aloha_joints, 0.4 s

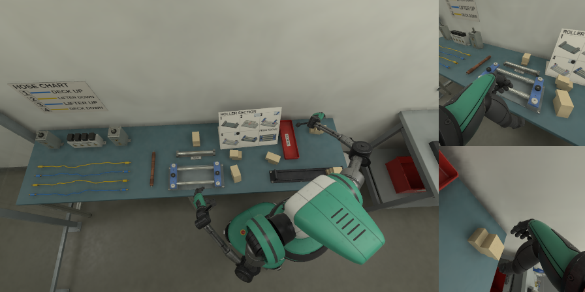R joints 61 69 -84 77 30 -72 53, 450 -614 126, -37 -49 -79, 80 -60 -1, 76, tips 15 1 124, 21 92 126, 4 92 125, -12 93 121, -28 94 108. L joints -24 14 34 132 56 -74 19, 352 308 191, 18 -58 -79, -95 -31 1, 76, tips 15 -1 125, 21 -92 126, 4 -93 125, -12 -93 122, -28 -94 107. Torso joints 408. Base. Camera 75 391 1511, 36 -20 -91, -47 -88 1
[-0.414, 0.241, 0.587, 2.312, 0.970, -1.284, 0.323, 0.79, 0.015, -0.001, 0.125, 0.021, -0.092, 0.126, 0.004, -0.093, 0.125, -0.012, -0.093, 0.122, -0.028, -0.094, 0.107, 1.073, 1.204, -1.471, 1.347, 0.528, -1.251, 0.923, 0.79, 0.015, 0.001, 0.124, 0.021, 0.092, 0.126, 0.004, 0.092, 0.125, -0.012, 0.093, 0.121, -0.028, 0.094, 0.108, 0.408, 0.000, 0.000, 0.000]

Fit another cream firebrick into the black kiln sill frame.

[-0.413, 0.241, 0.588, 2.311, 0.971, -1.284, 0.322, 0.80, 0.015, -0.002, 0.125, 0.021, -0.093, 0.126, 0.004, -0.093, 0.125, -0.012, -0.093, 0.122, -0.028, -0.094, 0.108, 0.969, 1.104, -1.491, 1.133, 0.481, -1.079, 0.980, 0.64, 0.015, 0.014, 0.124, 0.021, 0.086, 0.126, 0.004, 0.087, 0.125, -0.012, 0.089, 0.121, -0.028, 0.090, 0.109, 0.408, 0.000, 0.000, 0.000]
